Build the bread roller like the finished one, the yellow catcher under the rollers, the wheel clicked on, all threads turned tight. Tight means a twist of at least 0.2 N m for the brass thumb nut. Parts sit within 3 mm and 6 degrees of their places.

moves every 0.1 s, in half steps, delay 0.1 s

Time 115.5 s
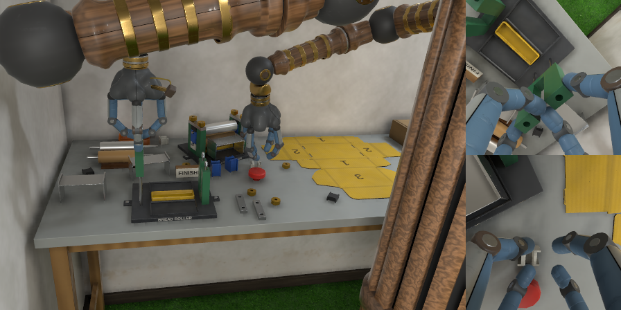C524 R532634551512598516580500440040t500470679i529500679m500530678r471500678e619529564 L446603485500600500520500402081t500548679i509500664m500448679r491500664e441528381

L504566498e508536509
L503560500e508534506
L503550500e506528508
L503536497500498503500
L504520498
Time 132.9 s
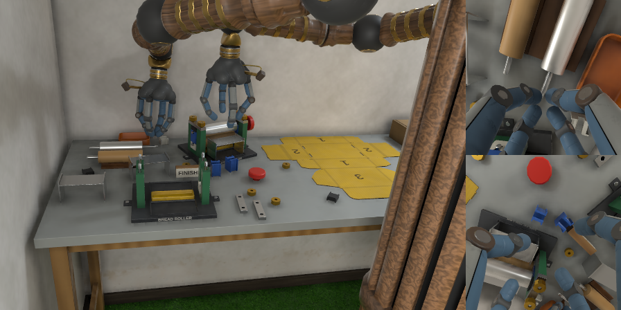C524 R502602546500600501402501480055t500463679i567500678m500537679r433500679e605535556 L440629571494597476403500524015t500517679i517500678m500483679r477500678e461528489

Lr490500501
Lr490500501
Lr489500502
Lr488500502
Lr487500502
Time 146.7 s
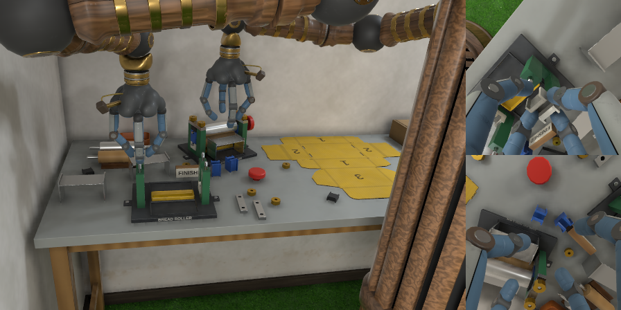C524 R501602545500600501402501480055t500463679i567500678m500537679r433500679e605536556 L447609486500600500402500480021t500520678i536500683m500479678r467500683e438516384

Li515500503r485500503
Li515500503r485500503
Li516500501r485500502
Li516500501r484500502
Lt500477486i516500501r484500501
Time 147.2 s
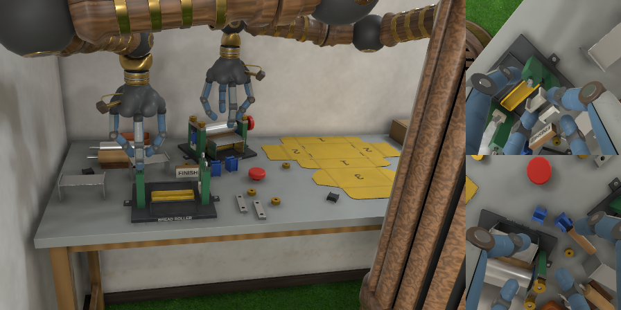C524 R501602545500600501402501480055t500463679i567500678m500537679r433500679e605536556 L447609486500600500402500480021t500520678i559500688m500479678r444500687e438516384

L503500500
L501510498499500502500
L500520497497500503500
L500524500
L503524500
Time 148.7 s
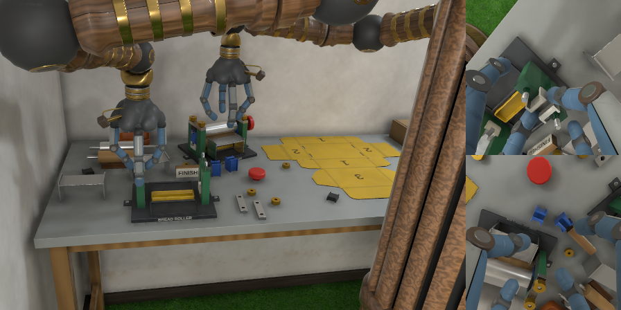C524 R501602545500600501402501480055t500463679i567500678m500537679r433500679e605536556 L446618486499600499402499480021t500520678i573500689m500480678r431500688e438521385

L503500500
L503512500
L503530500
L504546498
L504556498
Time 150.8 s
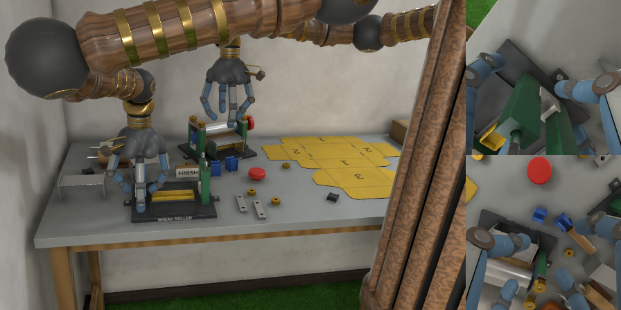C524 R501602545500600501402501480055t500463679i567500678m500537679r433500679e605536556 L446637486499600499402499480047t500537678i583500685m500470677r421500684e440531388

Li501500498r500500498
Lr502500499
Li497500499r504500499
Li496500499r504500499
Li495500499r504500499
L503496500i495500499r504500499
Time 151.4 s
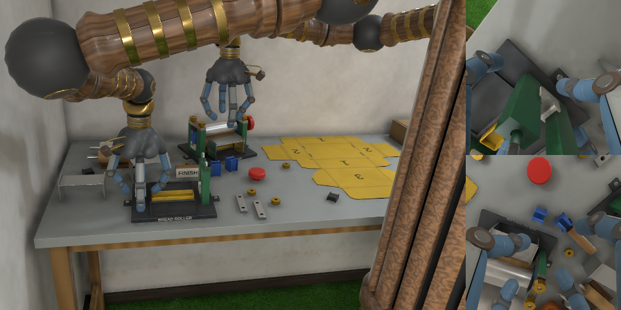C524 R501602545500600501402501480055t500463679i567500678m500537679r433500679e605536556 L446637486499600499402499480055t500537679i580500683m500463679r424500682e440531388

L503482500i495500499r504500498
L501464498i495500499r504500498
L501442498i495500499r504500498
L504424498i495500499r504500499
L503416500i496500498
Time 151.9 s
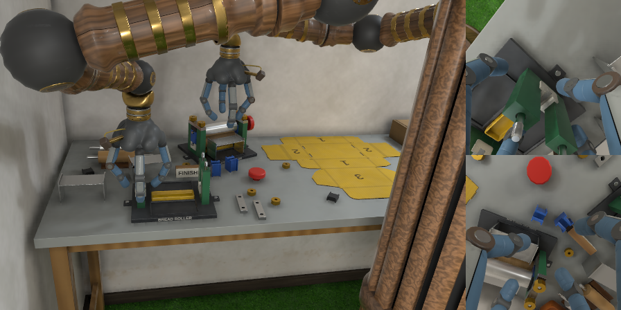C524 R501602545500600501402501480055t500463679i567500678m500537679r433500679e605536556 L446627486499600499402499480055t500537679i573500681m500463679r431500679e439525386

L503420500i496500498
L503438500i497500499
L501460498
L501480498
hold
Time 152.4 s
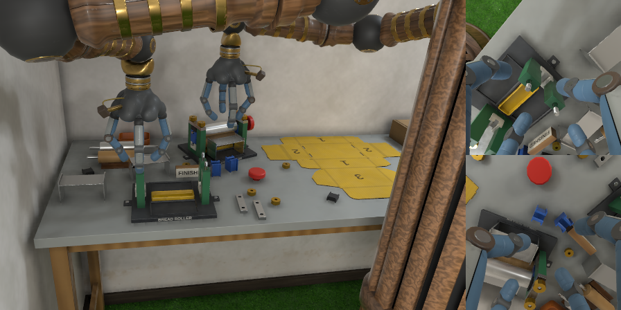C524 R502602545500600501402501480055t500463679i567500678m500537679r433500679e605536556 L446611486499600499402498480055t500537679i568500679m500463679r433500679e438517385

hold
hold
L501478506500504500500t500510500i480500500m500489500r520500500
L495462519500508500500
L478468549500518500500t500508500e482476553
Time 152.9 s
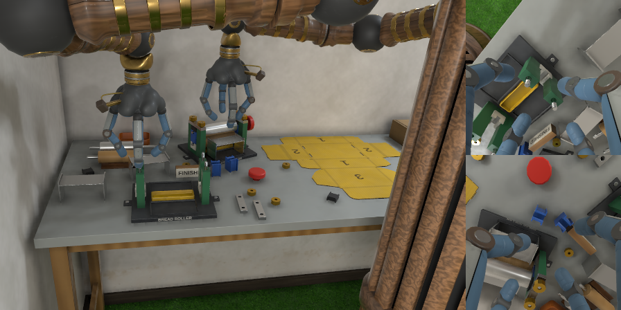C524 R501602545500600501402501480055t500463679i567500678m500537679r433500679e605536556 L445607488499600499402499482070t500545679i554500680m500456679r446500679e437515386

L464488579500530500500
L454512600498538499500
L451534607500542500500
L449542609502542501500e493522616
L451544607502542501500e500524617
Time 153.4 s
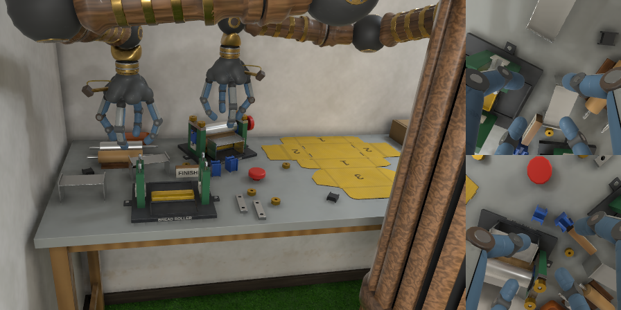C524 R501602546501600501402501480055t500463679i567500678m500537679r433500679e605536556 L432612514500600499402501517076t500548679i548500679m500452679r452500679e433517413

L451542607502542501500e508530616
L452544606503540503500e515532616
L456552594503536503500e522534609
L465558577503530503500e526540594
L476552551503520503500e524538569
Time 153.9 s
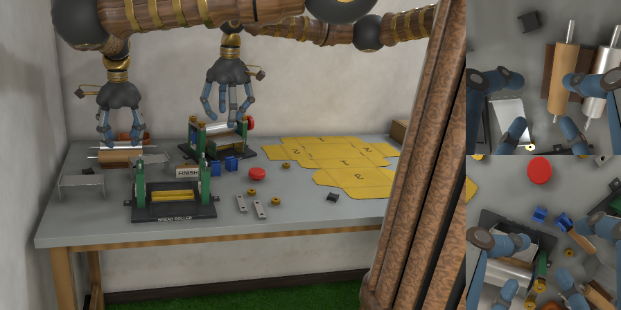C524 R501602546500600501402501480055t500463679i567500678m500537679r433500679e606535556 L419627543501600499415502552076t500548679i548500679m500452679r452500679e437525443

L488538524503512503500e517528540
L496518507
hold
hold
hold
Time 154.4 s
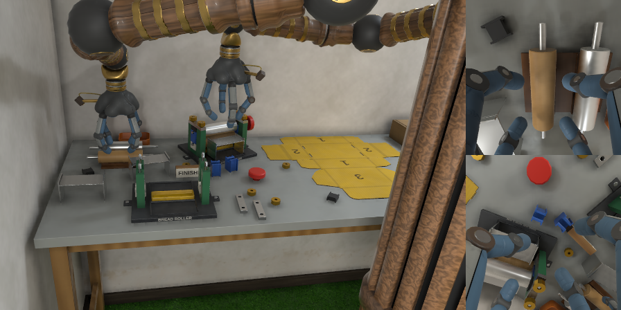C524 R502602545500600501402501480055t500463679i567500678m500537679r433500679e606535556 L418631545501600500417501555076t500548679i548500679m500452679r452500679e439528447

L501506498
L503512497500498503500
L504516498
L504518498
L501520498
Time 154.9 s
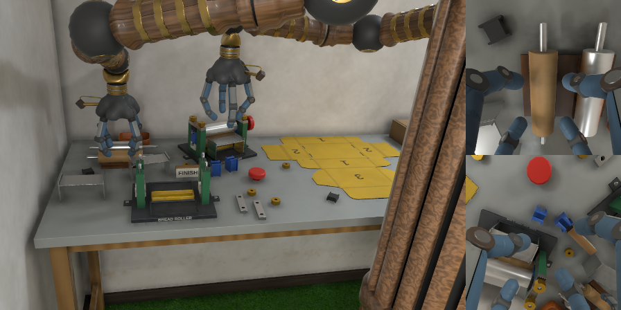C524 R501602545500600501402501480055t500463679i567500678m500537679r433500679e606535556 L418635545499600500416500555076t500548679i548500679m500452679r452500679e440530448

L501520498
L504520498
L504518498
L503510500
hold
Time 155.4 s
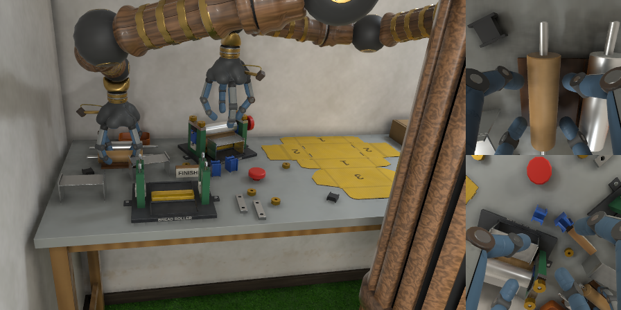C524 R501602545500600501402501480055t500463679i567500678m500537679r433500679e606535556 L418641545499600500416500555076t500548679i548500679m500452679r452500679e441534449

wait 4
L501496498
hold
hold
hold
Lt500495500i494500500m500505500r506500500
hold
Lt500495500i494500500r506500500
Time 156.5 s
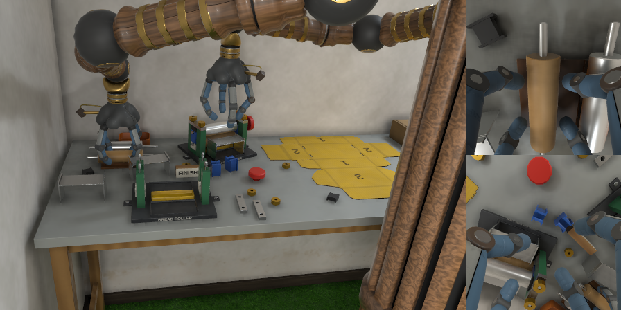C524 R501602545500600501402501480055t500463679i567500678m500537679r433500679e606535556 L418641545499600500416500555071t500545679i545500679m500454679r455500679e441533449

Lt500495500i494500500m500505500r506500500
Lt500495500i494500500m500505500r506500500
Lt500495500i499500500r506500500
Lt500496498i493500497m500505498r506500497
Lt500489495i482501492m500516493r517500492
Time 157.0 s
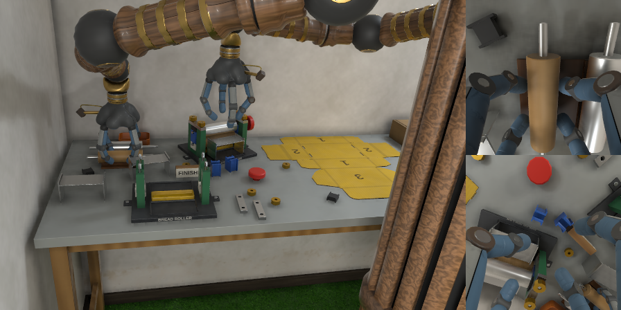C524 R501602545500600501402501480055t500463679i567500678m500537679r433500679e605535556 L418641545499600500416499555060t500539680i540499680m500459679r462500680e441533449

Lt500482492i471501487m499526488r526499487
L504492498t500481491i471503486m498527487r527498487
L505476497i473506487m496523490r524495489
L508458494i475509487m494521490r522492489
L517434483i475510487r522491489e485464480
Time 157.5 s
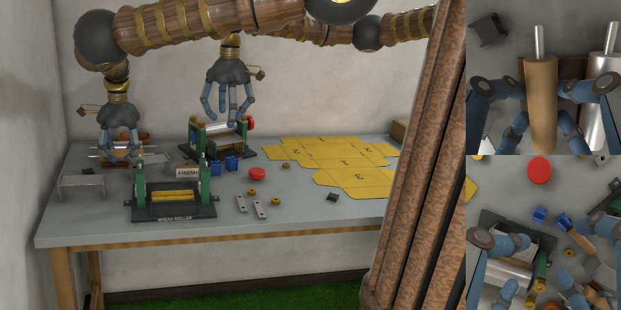C524 R501602545500600501402501480055t500463679i567500678m500537679r433500679e606535556 L418638544499600500416499555049t500535677i535495677m504466676r468505677e440531447

L530416467i475511487m493520490r522490489e478450464
L548414449e477454440
L564424431i475513487m492520490r522489489e480464427
L572434422e484466425
L576442417i475515487m491520491r522487489e489468426
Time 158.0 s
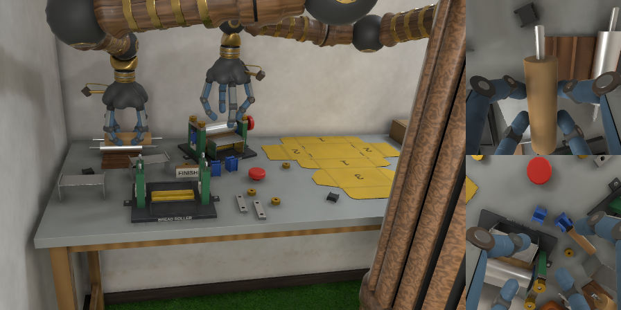C524 R501602545500600500402501480055t500463679i567500678m500537679r433500679e606535556 L430618532498600501416498555050t500535677i535495677m504466676r467504677e433518428

L577448416e493474427
L580452416i474516487m490520491r522486489e496476429
L580450416e498470433
L581454414i475518487r522485489e501472436
L583468412m489521490e505486437
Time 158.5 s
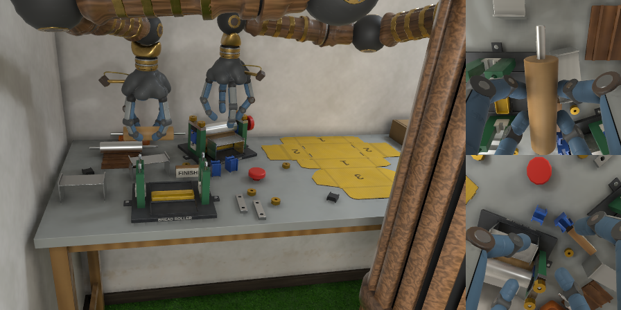C524 R501602545500600500402501480055t500463679i567500678m500537679r433500679e605536556 L450604509498600501416498555050t500535677i535495677m504466676r467504677e433510407

L578490414i474519486m488521490r522484488e509500442
L564528431e507518457
L547558453
L527558473t501484492m487521490r522483488
L513540487
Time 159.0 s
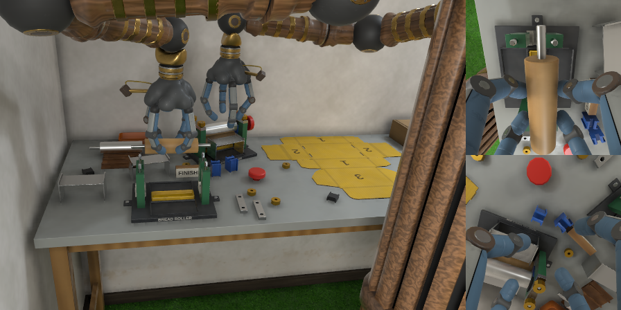C524 R502602545500600501402501480055t500463679i567500678m500537679r433500679e605536556 L467610491499600500416499555050t500535677i535496677m504466676r467503677e435515396

L508518494t501484492m486521490r522482488
L505502497
hold
Lt501484493m485521490
L501498498
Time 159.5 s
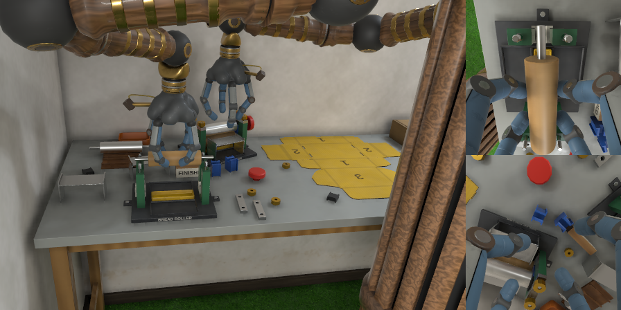C524 R502602545500600501402501480055t500463679i567500678m500537679r433500679e605536556 L468614490499600500416499555050t500535677i535496677m504465676r467503677e435516395

L498504499t501484492m484521489
L497508497501502498500
L498510496
L499512494501502498500t501484492m483521489
L501518498
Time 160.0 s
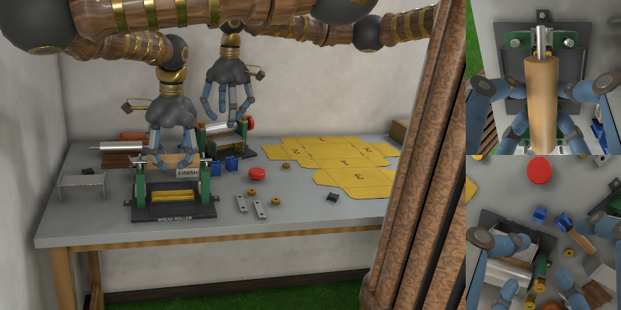C524 R501602545500600501402501480055t500463679i567500678m500537679r433500679e605536556 L467617490500600500417500556050t500535677i535496677m504465676r467503677e436518394

L503526500
L503530500t501484492i475519486m482521489
L501530498t501484492
L501528498t501484492
L503528497t501484492
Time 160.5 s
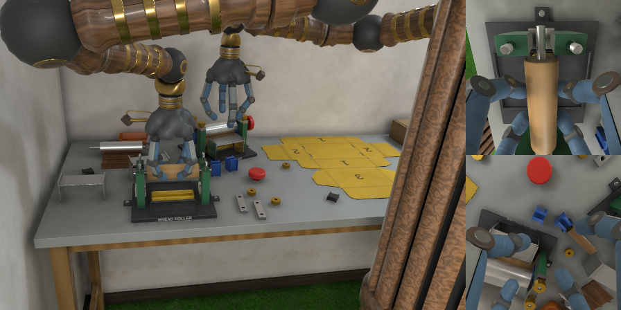C524 R501602545500600501402501480055t500463679i567500678m500537679r433500679e605536556 L466626490501600500417500556050t500535677i535496677m503465676r467503677e436523395

L504520498t501484492
L503510500t501484492
L503504500t501484492
L503502500t501484492
L503504500t502484492
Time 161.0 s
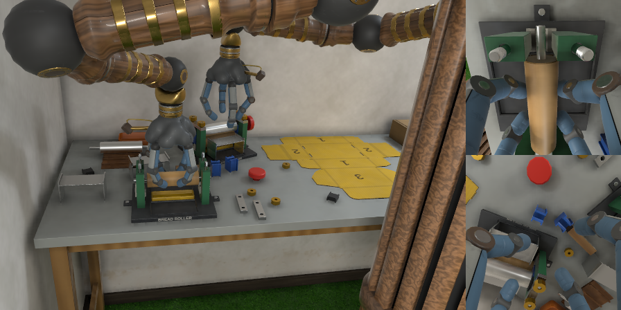C524 R501602545500600501402501480055t500463679i567500678m500537679r433500679e605536556 L467630490501600501417500556050t500535677i535496677m503465676r467503677e437526395

L503508497t502484492
L503506497t502484492i474519486
Lt502484492
Lt502484492
L503496500t502484492
L503498500t502484492
L503508500t502484492
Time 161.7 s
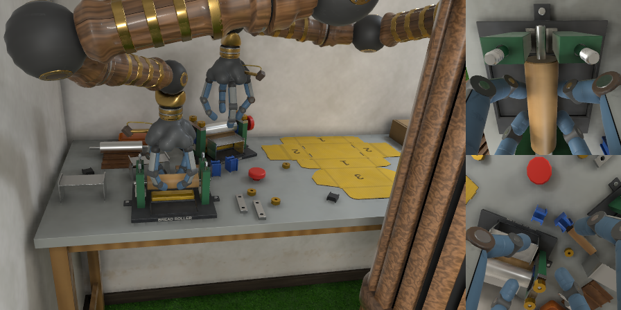C524 R501602545500600501402501480055t500463679i567500678m500537679r433500679e605536556 L467631490501600501417500556050t500535677i535496677m503465676r467503677e437527395

L503516500t502484492
L503516500t502484492
L504514498t502484492
Lt502484492
Lt502484492
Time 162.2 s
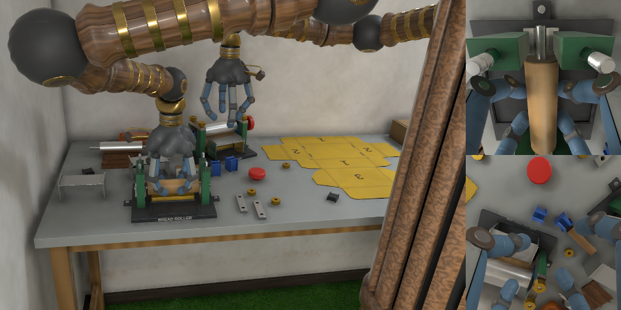C524 R501602545500600501402501480055t500463679i567500678m500537679r433500679e605536556 L467636490501600501417500556050t500535677i535496677m503465676r467503677e438529396

L501498498t502484492
Lt502484492
Lt502484492
Lt502484492
Lt502484492
Lt502484492
L503500500t502484492
Lt502484492
Lt502484492
Lt502484492
Lt501492496i486508494m493512495r512493495
Lt500500501i499500500m500501500r501500500
Lt500501500i501500500m500499500r499500500
L501500498t500501500i501501500m499498500r498499500
Lt500502500i501501500m498498500r498499500
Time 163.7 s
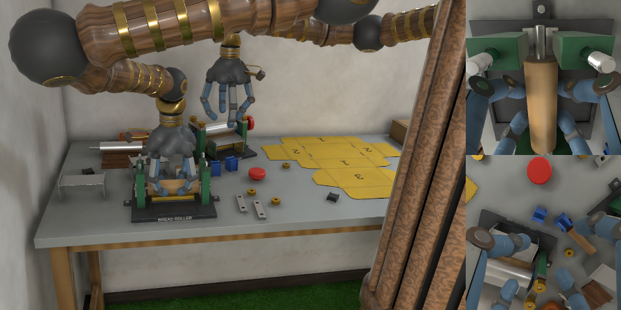C524 R502602545500600501402501480055t500463679i567500678m500537679r433500679e605536556 L467636490501600501417500556054t500537677i537494678m505463677r465504677e437529396

Lt500503500i502502500m498498500r497499500
L503488500t500511500i511504500m497489501r487497501
L503466500t500519500i520505500m496480501r478496501
L503436500t500520501i521504500m497478501r478497501
L502406501497498500500t500518501i519502501m499480501r481499501
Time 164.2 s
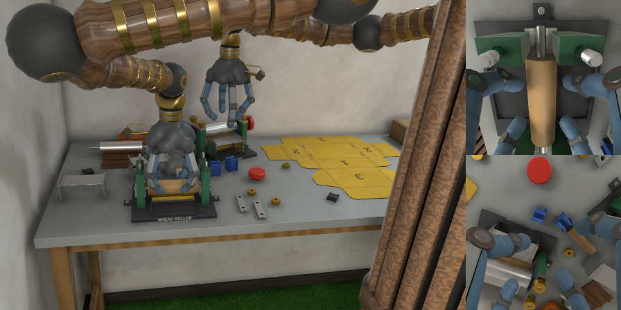C524 R501602545500600501402501480055t500463679i567500678m500537679r433500679e605536556 L467629490500600501417500556091t500556678i554499678m501445678r446501678e437525395

L488402521493484499500t500516501i517501501m500483501r483499501
L470424553485460496500t500514500i515500500m500485500r485500500
L457458581479444493500i510500500m500491500e485490607
L450494596477436497500t500504500r494500500e491506630
L448516595474432500500e502522636
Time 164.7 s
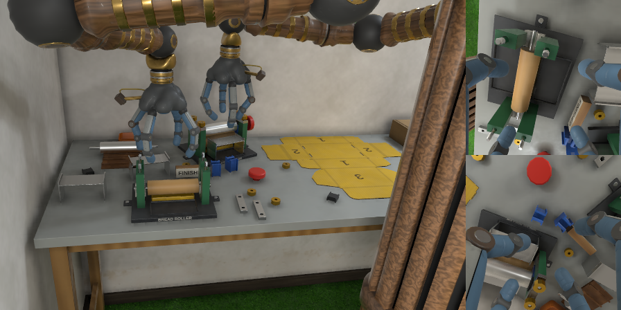C524 R501602546500600501402501480055t500463679i567500678m500537679r433500679e605535556 L457613505506599488402508519129t500574679i574500679m500426679r426500679e433518415

L451524591473434504500e510522638
L453528586474440507500
L458540577477446509500
L467550559482458509500
L479548535489474507500
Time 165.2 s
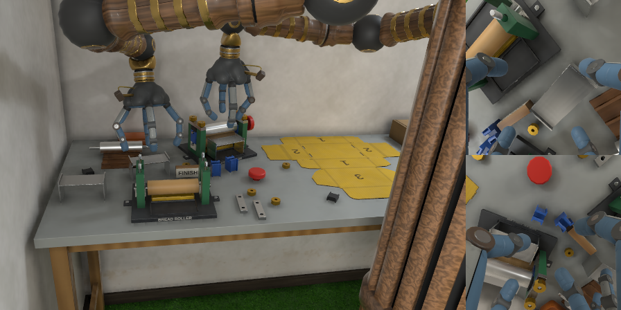C524 R502602546500600501402501480055t500463679i567500678m500537679r433500679e605535556 L445623527514594470407503464129t500575679i574500679m500426679r425500679e438526448

L490534515495488506500
L497514503
hold
hold
hold
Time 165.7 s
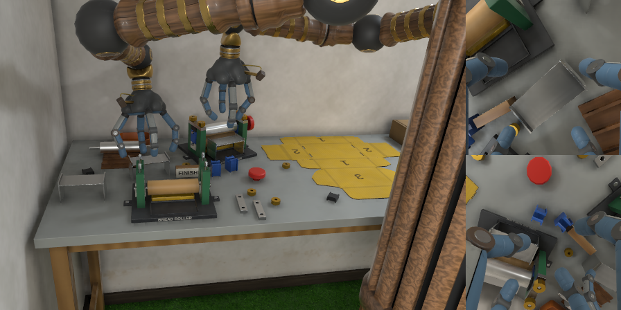C524 R502602545500600501402501480055t500463679i567500678m500537679r433500679e605535556 L443628529514594468409500459129t500575679i574500679m500426679r425500679e440529452

L501504498
L501510498
L504516498e506508508
L504520498e507508511
L503520500
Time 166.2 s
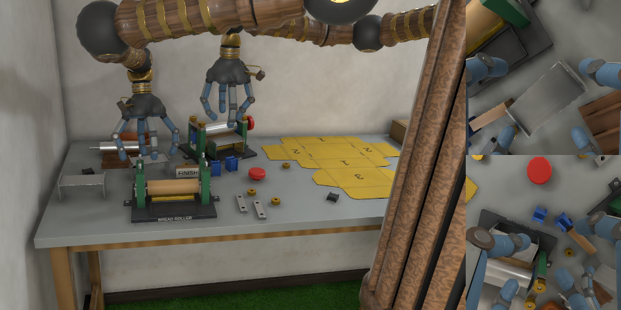C524 R501602545500600501402501480055t500463679i567500678m500537679r433500679e605536556 L443632529514594468409500459129t500575679i574500679m500426679r425500679e441530453

L501520498
L501512498
hold
hold
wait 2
Lt500497500i497500500m500503500r503500500
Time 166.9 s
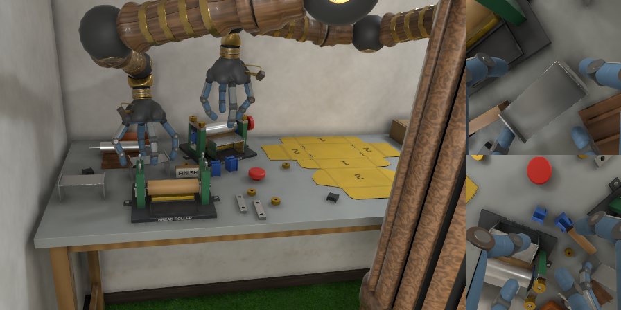C524 R501602545500600501402501480055t500463679i567500678m500537679r433500679e605536556 L443635529514594468409500459129t500575679i574500679m500426679r425500679e442532453

Lt500491500i492500500m500509500r508500500
Lt500488500i488500500m500512500r512500500
Lt500488500i488500500m500512500r512500500
Lt500493500i488500500m500499500r512500500
Lt500501500i488500500r512500500
Lt500499500i499500500m500503500r501500500
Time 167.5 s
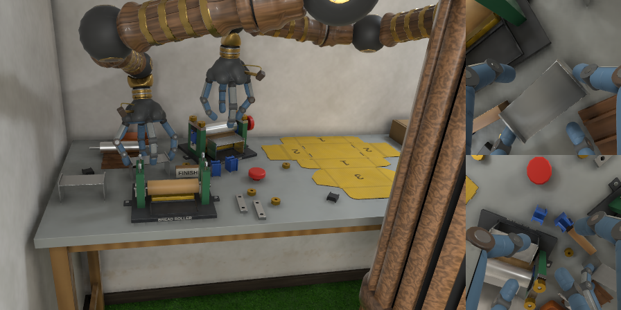C524 R501602545500600501402501480055t500463679i567500678m500537679r433500679e605536556 L443635529514594468409500459113t500564679i558500679m500432679r441500679e442532453

Lt500495499i496500499m500512499r504500499
Lt500488498i490500497m500518498r510500497
Lt500485497i485500496m500521496r515500496
L503494497
L504480495t500483497i492500498m500522496r508500498
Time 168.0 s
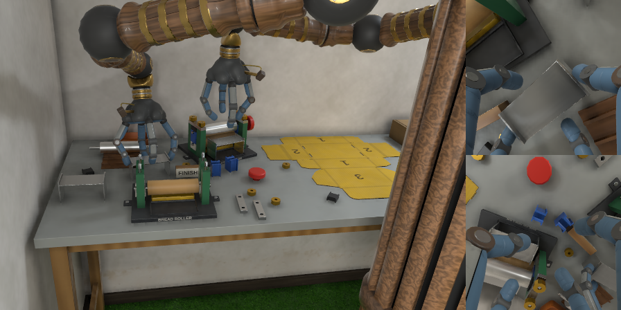C524 R501602545500600501402501480055t500463679i567500678m500537679r433500679e605536556 L443635529514594468409500459110t500564679i545500676m500434679r455500676e442532453

L508460494503502500500
L517434483503504500500e485468480
L527412470500506500500e480452473
L538404457500510500500e479452462
L551406444498514499500e480452455
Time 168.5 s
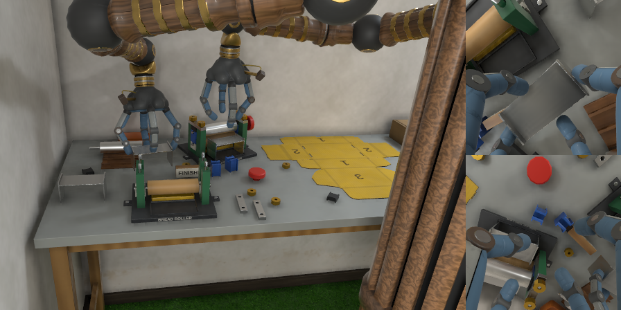C524 R502602545501600500402501480055t500463679i567500678m500537679r433500679e605535556 L449617523511594469407500464110t500563679i539500675m500434679r460500675e436521444

L560418433498518499500e483456452
L564440428498518499500e487468453
L557500438497516497500
L544562450497512497500
L526594472497508497500
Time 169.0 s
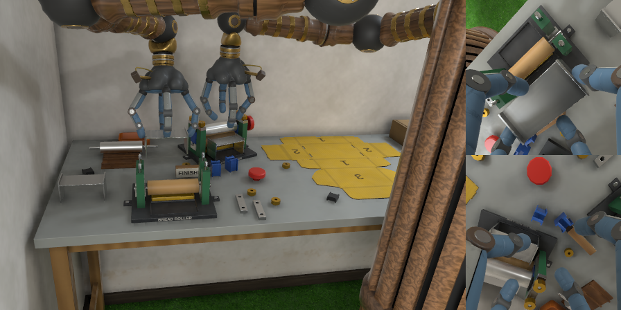C524 R502602545500600501402500480055t500463679i567500678m500537679r433500679e605535556 L462609507507594468403499478110t500563679i539500675m500434679r460500675e434518431

L512592489e511552512
L507570498e508534512
L504542498
L504516498
L504502498
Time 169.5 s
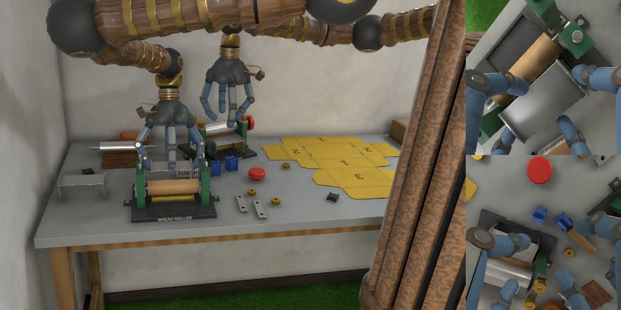C524 R501602546500600501402501480055t500463679i567500678m500537679r433500679e605536556 L464628505507594466402500480110t500563679i539500675m500434679r460500675e436527433

L501498498
hold
hold
L501500498
L501502498
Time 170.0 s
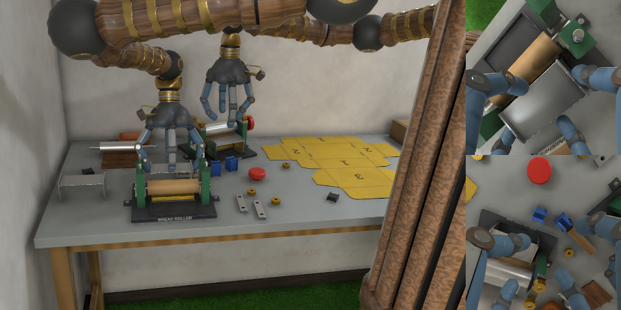C524 R501602545500600501402501480055t500463679i567500678m500537679r433500679e605535556 L464628505507594466402500480110t500563679i539500675m500434679r460500675e436527433

L501504498
L503506500
L503504500
L503502500
L501502498
